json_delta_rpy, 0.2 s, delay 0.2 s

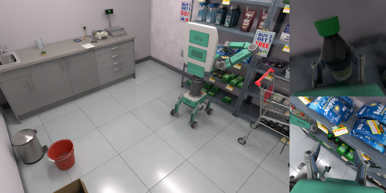R 365 -137 999, 69 27 -67, 37 -93 0, 88. L 760 224 563, 97 -10 -22, -11 -99 0, 59. Base. Camera -2103 -1137 1955, 56 60 -57, 73 -69 0

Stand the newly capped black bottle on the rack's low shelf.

{"left": {"position": {"x": 9.7, "y": -1.6, "z": -4.8}, "rotation": {"roll": 0.3, "pitch": 0.3, "yaw": 0.1}, "grip": 0.44}}
